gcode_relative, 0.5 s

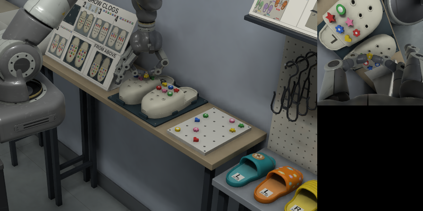R 577 162 89, 1 -1 -100, -91 42 -1, 10, tips 0 -19 158, 30 101 174, 0 14 160, -30 100 174. Camera -350 -1234 941, 50 71 -50, 83 -56 4

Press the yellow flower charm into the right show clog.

G91 G1 X-0.1 Y-1.7 Z-16.6 A0.0 B0.0 C2.3 S0.0
